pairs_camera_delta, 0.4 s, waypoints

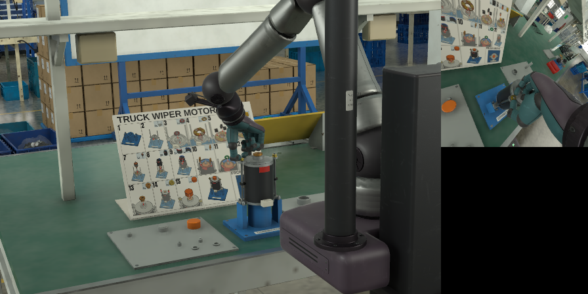R 55 35 1843, 4 97 26, 56 -24 80, 4, tips 18 33 106, 18 60 107, 6 44 69, -10 41 62, -21 40 57. Base. Camera 662, -3 -97 -24

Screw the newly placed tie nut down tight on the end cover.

position x=+0 y=-2 z=+2 rotation rx=-1.1 ry=-28.7 rz=-7.3 grip=+1 thumb thumb_x=+0 thumb_y=-1 thumb_z=+1 index index_x=+0 index_y=+1 index_z=+1 middle middle_x=+0 middle_y=-1 middle_z=+3 ring ring_x=+0 ring_y=+0 ring_z=+2 little little_x=+0 little_y=+0 little_z=+2 | base forward=+0 left=+0 turn_left=+0.0
